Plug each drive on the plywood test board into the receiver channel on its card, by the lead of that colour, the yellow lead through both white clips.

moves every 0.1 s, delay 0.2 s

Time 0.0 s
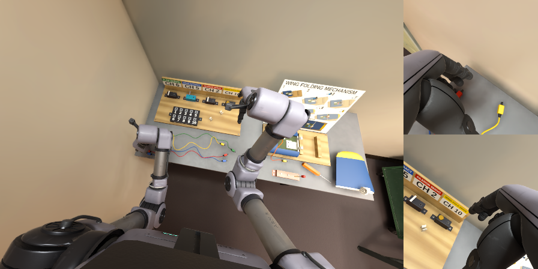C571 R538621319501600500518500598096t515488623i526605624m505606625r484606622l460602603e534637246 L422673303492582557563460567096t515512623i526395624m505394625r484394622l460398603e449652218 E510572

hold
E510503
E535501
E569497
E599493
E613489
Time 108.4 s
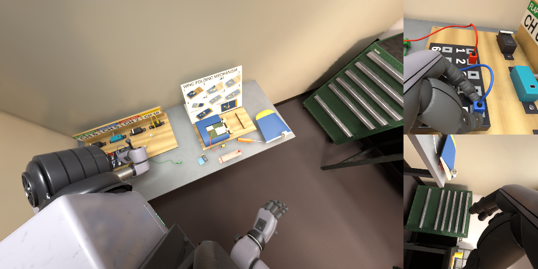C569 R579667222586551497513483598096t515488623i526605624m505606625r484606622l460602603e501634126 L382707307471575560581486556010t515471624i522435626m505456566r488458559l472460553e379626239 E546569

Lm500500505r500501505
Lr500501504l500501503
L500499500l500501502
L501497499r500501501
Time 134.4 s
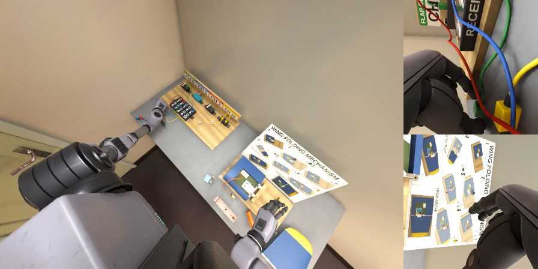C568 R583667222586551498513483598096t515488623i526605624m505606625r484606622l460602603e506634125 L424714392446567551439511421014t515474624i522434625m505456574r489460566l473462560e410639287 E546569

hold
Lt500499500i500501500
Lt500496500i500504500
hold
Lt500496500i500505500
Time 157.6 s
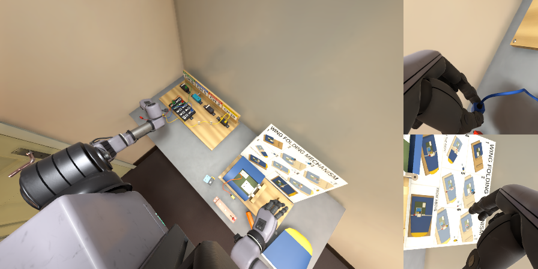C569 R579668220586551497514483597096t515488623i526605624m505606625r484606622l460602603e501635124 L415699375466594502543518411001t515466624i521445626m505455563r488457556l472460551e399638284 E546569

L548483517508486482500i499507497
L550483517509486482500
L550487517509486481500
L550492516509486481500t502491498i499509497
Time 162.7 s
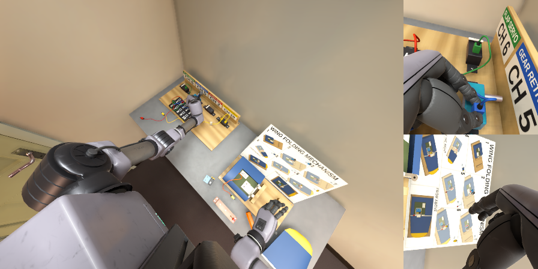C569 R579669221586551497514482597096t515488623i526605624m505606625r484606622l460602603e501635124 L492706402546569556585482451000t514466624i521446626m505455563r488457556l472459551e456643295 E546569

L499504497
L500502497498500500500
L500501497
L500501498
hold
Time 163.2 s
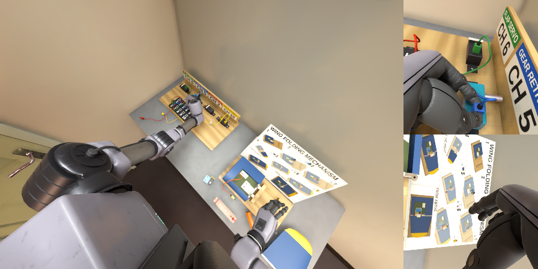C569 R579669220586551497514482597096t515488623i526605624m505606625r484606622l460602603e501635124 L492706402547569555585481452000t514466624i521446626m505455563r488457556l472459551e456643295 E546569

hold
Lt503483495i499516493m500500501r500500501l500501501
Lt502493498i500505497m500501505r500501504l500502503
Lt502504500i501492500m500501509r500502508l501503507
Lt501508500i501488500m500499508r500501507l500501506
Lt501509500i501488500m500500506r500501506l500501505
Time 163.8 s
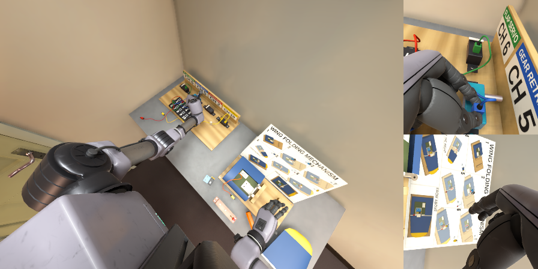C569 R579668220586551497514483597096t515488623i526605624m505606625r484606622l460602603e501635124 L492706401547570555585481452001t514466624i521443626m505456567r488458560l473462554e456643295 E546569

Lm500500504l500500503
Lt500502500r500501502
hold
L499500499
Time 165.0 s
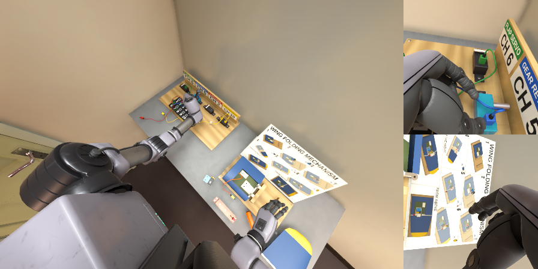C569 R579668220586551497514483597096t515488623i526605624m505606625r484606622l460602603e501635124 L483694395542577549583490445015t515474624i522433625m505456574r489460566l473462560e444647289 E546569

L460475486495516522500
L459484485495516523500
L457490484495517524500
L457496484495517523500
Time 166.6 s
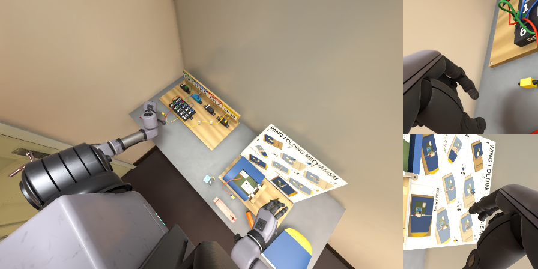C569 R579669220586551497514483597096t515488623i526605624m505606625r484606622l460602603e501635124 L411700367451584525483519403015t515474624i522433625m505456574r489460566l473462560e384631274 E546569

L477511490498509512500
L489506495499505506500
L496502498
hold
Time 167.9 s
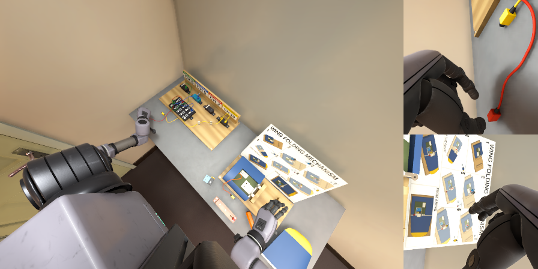C569 R579668220586551497514483597096t515488623i526605624m505606625r484606622l460602603e501635124 L396709366437574523476510403015t515474624i522433625m505456574r489460566l473462560e384632272 E546569

L493513504500496500500
L497509502
L499506500
hold
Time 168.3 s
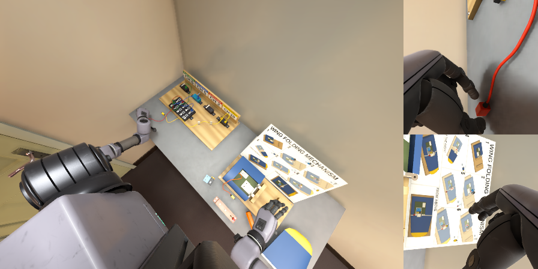C569 R579668220586551497514483597096t515488623i526605624m505606625r484606622l460602603e501635124 L393715367436574519483510402015t515474624i522433625m505456574r489460566l473462560e389636274 E546569

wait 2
Lt500497500i500502500
Lt500496500i500504500
Lt500496500
Lt500496500i500505500
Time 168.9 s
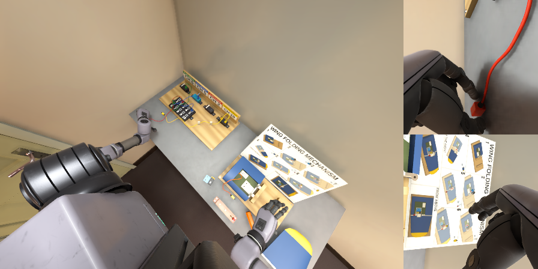C569 R579669220586551497514483597096t515488623i526605624m505606625r484606622l460602603e501635124 L393716367436574519482510402012t515472624i522434626m505456574r489460566l473462560e390636274 E546569

Lt500496500i500505500
Li500505500
Lt500496500i499506500
Lt500496500i499507499
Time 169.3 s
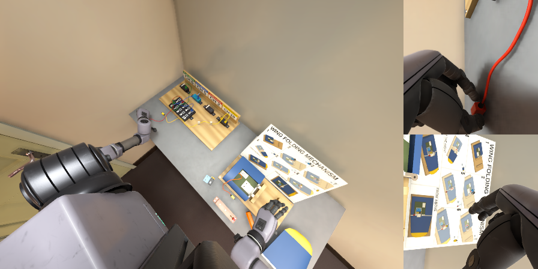C569 R579668220586551497514482597096t515488623i526605624m505606625r484606622l460602603e501635124 L393716368436574519482510402005t515467624i522438626m505456574r489460566l473462560e390636274 E546569

Lt500496500i499507499
Lt500498500i499506499
Lt501495498i500508497m500500499l500500499
Lt502488496i499514495m500500497r500500497l500500497
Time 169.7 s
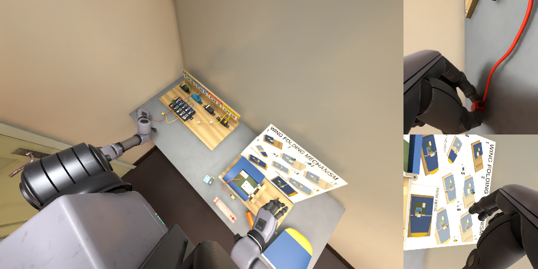C569 R579668220586551497514482597096t515488623i526605624m505606625r484606622l460602603e501635124 L393715368436574519482510402001t515465625i521442626m505456574r489460566l473462560e390636274 E546569

Lt502483494i498518492
Lm500500497r500500497
Lt503483494m500500497r500500497l500500498
Lm500500497l500500498
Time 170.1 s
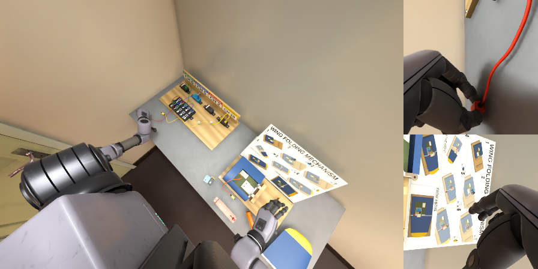C569 R579668220586551497514483597096t515488623i526605624m505606625r484606622l460602603e501635124 L393715368436574519482510402000t514464624i521443626m505456572r489460563l473462557e390636274 E546569

Lt505484494m500500497r500500497l500500498
Lm500500497r500500497l500500498
hold
L500499499i499518492m500500497r500499497l500499498
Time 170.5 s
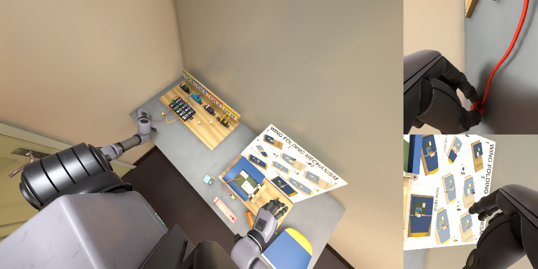C569 R579668220586551497514483597096t515488623i526605624m505606625r484606622l460602603e501635124 L393716368436574519482510402000t513463624i521443626m505456568r489460560l473462555e390636274 E546569

L500495499
L503489500501499499500t505487496i499515494m500500497l500499498
L510482502501497496500t505492498i499510497r500499499l500499498
L521479502502494491500t504493498i499508497m500499498r500498499
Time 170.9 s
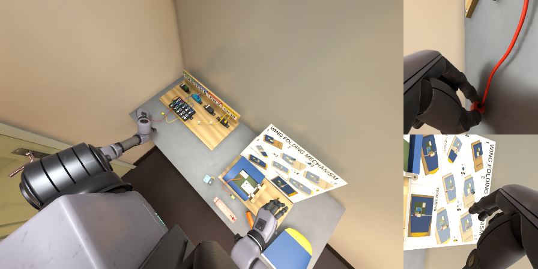C569 R579668220586551497514483597096t515488623i526605624m505606625r484606622l460602603e501635124 L393713367436575519483511402000t513463624i521444626m505456565r488459557l473461552e388635274 E546569

L532478503503491487500l500499499
L540479504505488484500m500499500r500499500
L545481504505487482500
L547482504505486480500
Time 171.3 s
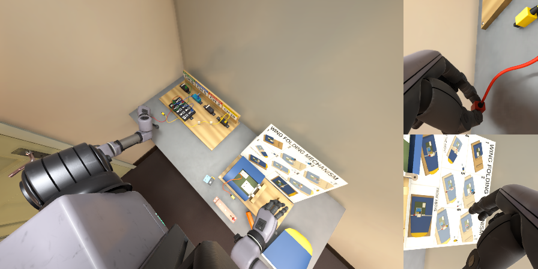C569 R579668220586551497514483597096t515488623i526605624m505606625r484606622l460602603e501635124 L403706368445582516494515401000t515464624i521443626m505455563r488457556l472460551e388634275 E546569

L547482504505486480500
L547482504505486480500
L547482503505486480500
L547483503505486481500
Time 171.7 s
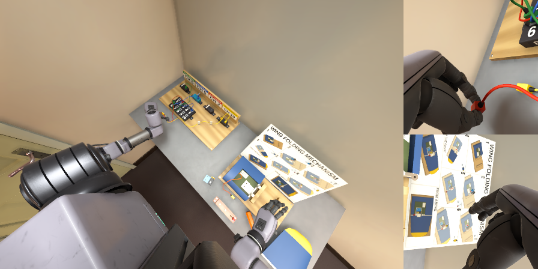C569 R579668220586551497514483597096t515488623i526605624m505606625r484606622l460602603e501635124 L425698370470594514522521405000t515464624i521443626m505455563r488457556l472460551e395639276 E546569

L547483503506486481500
L547485503506486481500
L546487502505487480500
L548489503505486480500
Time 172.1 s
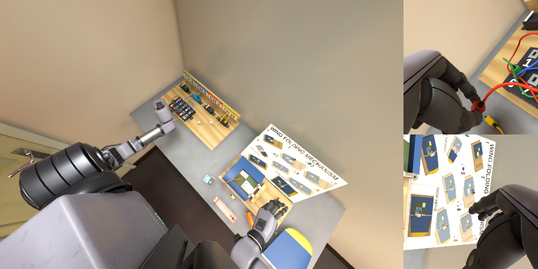C569 R579668220586551497514483597096t515488623i526605624m505606625r484606622l460602603e501635124 L445691371494598518546519413000t515464624i521443626m505455563r488457556l472460551e408645276 E546569

L548493503505486480500
L550496502506485479500
L549499502506486479500t503491498i499510497
L550501502506486479500
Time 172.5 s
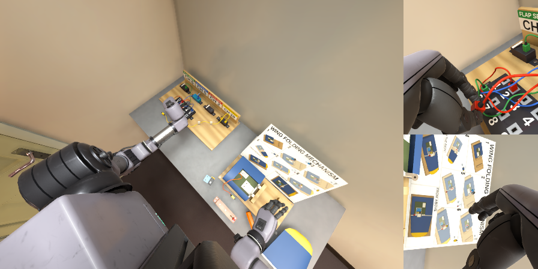C569 R579668220586551497514483597096t515488623i526605624m505606625r484606622l460602603e501635124 L466688372518595527566509426000t515464624i521443626m505455563r488457556l472460551e425651275 E546569

L550503502506486479500t502492498i499509497
L550506502505485479500l500500501
L549510502505486480500
L546512502505487481500
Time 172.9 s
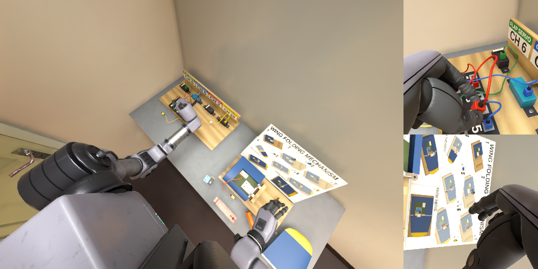C569 R579668220586551497514483597096t515488623i526605624m505606625r484606622l460602603e501635124 L488689373538584540580492441001t515464624i521443626m505455563r488457556l472460551e443652273 E546569

L542514500505488482500
L534513500504490485500
L523509500503493490500t502491497
L512505501502496495500
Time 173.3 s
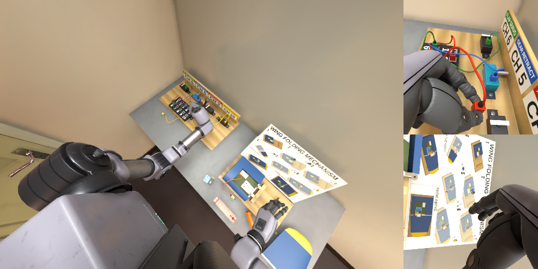C569 R579668220586551497514483597096t515488623i526605624m505606625r484606622l460602603e501635124 L506694374549570552585474455001t515464624i521443626m505455563r488457556l472460552e456651272 E546569

Lt502492498
L501500500500500499500
hold
hold
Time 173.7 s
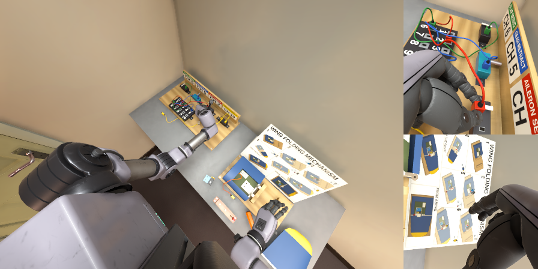C569 R579668220586551497514483597096t515488623i526605624m505606625r484606622l460602603e501635124 L509695375550566555586471457001t515465624i521443626m505455563r488457556l472460552e459650272 E546569

L503503502501501501500
L506506503502503502500
L512510504504505504500
L515513505506507505500
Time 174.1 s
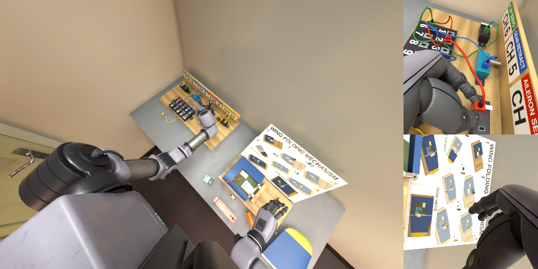C569 R579668220586551497514483597096t515488623i526605624m505606625r484606622l460602603e501635124 L510696375550566555585472455001t515465625i521443626m505455563r488457556l472460552e460650273 E546569

L514515504505506504500
L509514503504505502500
L504511501
L501507500i499508497
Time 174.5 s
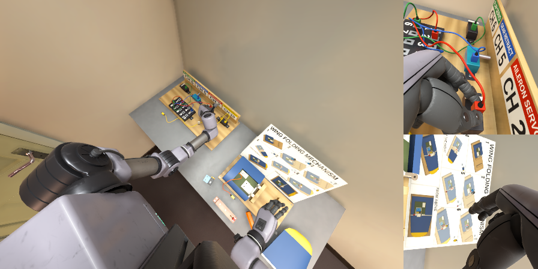C569 R579668220586551497514483597096t515488623i526605624m505606625r484606622l460602603e501635124 L515701377551566556583480448001t515465625i521443626m505455563r488457556l472460552e463649275 E546569

hold
hold
hold
L499501501
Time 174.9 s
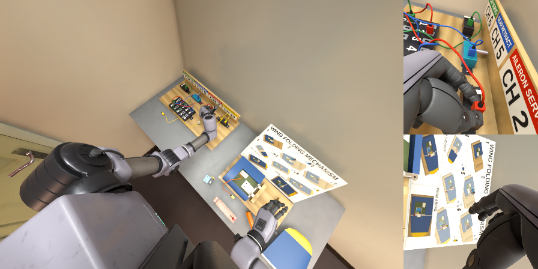C569 R579668220586551497514483597096t515488623i526605624m505606625r484606622l460602603e501635124 L516703377552565556582481446001t515464624i521443626m505455563r488457556l472460552e463648276 E546569

L499502501498502500500
L500504500
L500504500
L500505499
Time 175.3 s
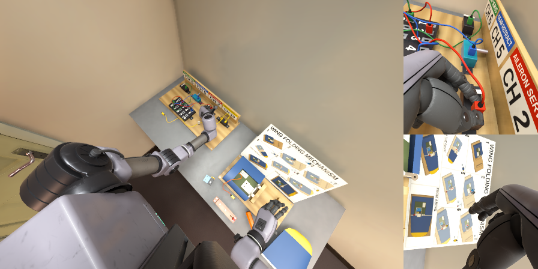C569 R579668220586551497514483597096t515488623i526605624m505606625r484606622l460602603e501635124 L516704377553566554581480445001t515464625i521443626m505455563r488457556l472460552e463648276 E546569

L500505499501500501500
L500506499
L500507498t502489496i499510496
L499508498500500501500t502488496i499511496l500500499
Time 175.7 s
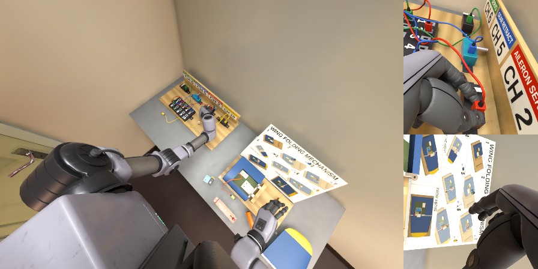C569 R579668220586551497514483597096t515488623i526605624m505606625r484606622l460602603e501635124 L516705377552566554581481445001t516465625i521443626m505455563r488457556l472460552e463648276 E546569

L499509497t502486495i499513495
L500509498500500501500t502485494i499515494
L500509498500500501500t502483494i499516494
L499510497i498517493m500500499
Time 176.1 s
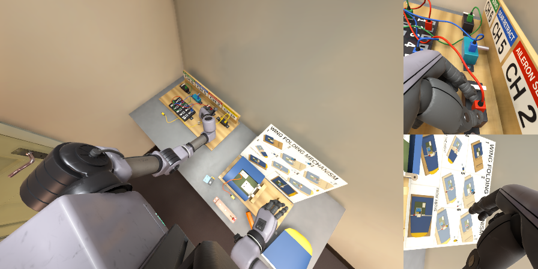C569 R579669220586551497514482597096t515488623i526605624m505606625r484606622l460602603e501635124 L516707377552565555581482444000t516464624i521443626m505455563r488457556l472460551e463648277 E546569

Lt501483494
Li499518492
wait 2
L499507497
L499504498
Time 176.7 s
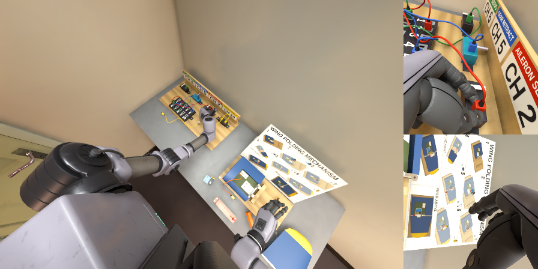C569 R579669220586551497514482597096t515488623i526605624m505606625r484606622l460602603e501635124 L516707377552565555581483444000t516464624i521444626m505455562r488457556l472460551e463648277 E546569

L499502498498500500500
L499500499
L499500499
hold
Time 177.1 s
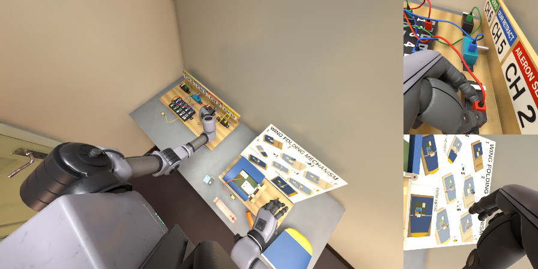C569 R579668220586551497514482597096t515488623i526605624m505606625r484606622l460602603e501635124 L516706377552566554581481445000t515464624i521444626m505455562r488457556l472460551e463648277 E546569

hold
Lt501491498i499509497
Lt501500500i500500501
Lt500501500i500499500
L500501499
Lt500500499i500499499
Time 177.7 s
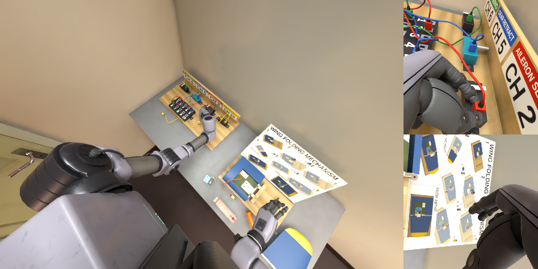C569 R579668220586551497514483597096t515488623i526605624m505606625r484606622l460602603e501635124 L516706377552566554581481445003t515466624i521442626m505455562r488457556l472460551e463648277 E546569

Lt500501499
Lt500505500i501495500m500500501
Lt500508500i501490499m500501505r500502504l500501504
Li501489499m500501506r500503506
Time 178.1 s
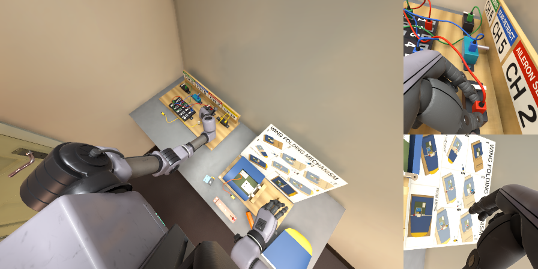C569 R579668220586551497514483597096t515488623i526605624m505606625r484606622l460602603e501635124 L516707377552566554581482445007t515469624i522440625m505455563r488457556l472460551e463648277 E546569

Lt500503500i501490499m500500506r500503507l500501505
Lm500500506r500501506l500501505
Li500496501m500501505
Li500498501m500501504l500501503
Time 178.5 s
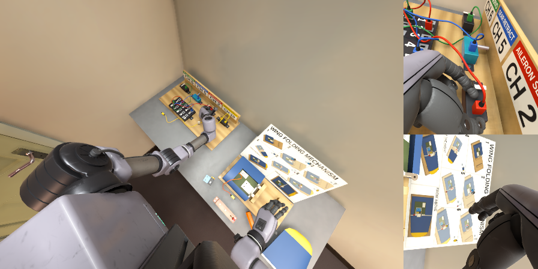C569 R579668220586551497514483597096t515488623i526605624m505606625r484606622l460602603e501635124 L516707377552566554581482444016t515474624i523430624m505456571r489460564l473462557e463648277 E546569

Li500500502r500500501
hold
Li500501501m500500501
Li500501500
Li500501500
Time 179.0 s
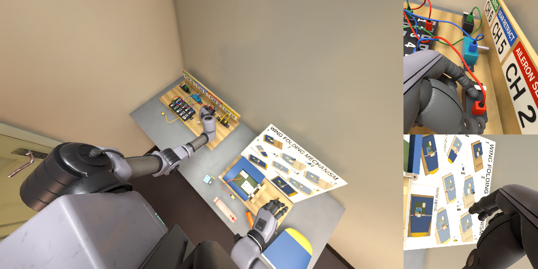C569 R579669220586551497514483597096t515488623i526605624m505606625r484606622l460602603e501635124 L516706377552566554581482445015t515474624i522431626m505457574r489460566l473462559e463648277 E546569

L500501499i500502500
L500500499
L498496498i500502500
L495490496500501501500i500502500
L489483494500503504500i500501500
L482477493500506508500
